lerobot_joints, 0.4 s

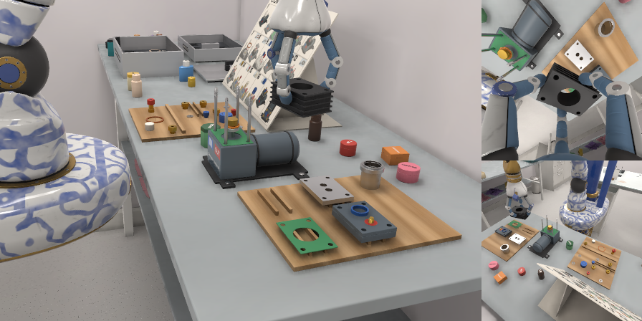R joints -5 16 -23 98 7 66 54, 487 -105 192, 2 0 -100, 28 -96 1, 61, tips 0 -36 146, 34 19 146, -35 20 146. Torso joints 541. Base. Camera 167 -825 406, 28 87 -40, 96 -29 3
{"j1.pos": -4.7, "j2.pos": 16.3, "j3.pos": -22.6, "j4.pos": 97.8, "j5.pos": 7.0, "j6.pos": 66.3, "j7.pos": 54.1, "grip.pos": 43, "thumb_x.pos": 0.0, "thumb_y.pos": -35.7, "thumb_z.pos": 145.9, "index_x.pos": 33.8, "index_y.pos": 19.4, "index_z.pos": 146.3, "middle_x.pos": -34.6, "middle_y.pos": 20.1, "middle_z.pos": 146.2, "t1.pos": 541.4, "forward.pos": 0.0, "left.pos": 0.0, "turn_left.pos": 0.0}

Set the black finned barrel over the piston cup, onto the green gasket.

{"j1.pos": -14.1, "j2.pos": 3.6, "j3.pos": -21.1, "j4.pos": 110.9, "j5.pos": 1.5, "j6.pos": 65.5, "j7.pos": 76.6, "grip.pos": 32, "thumb_x.pos": 0.0, "thumb_y.pos": -24.8, "thumb_z.pos": 142.7, "index_x.pos": 14.8, "index_y.pos": 12.2, "index_z.pos": 141.2, "middle_x.pos": -15.8, "middle_y.pos": 12.7, "middle_z.pos": 141.1, "t1.pos": 541.5, "forward.pos": -0.1, "left.pos": -0.2, "turn_left.pos": 0.0}
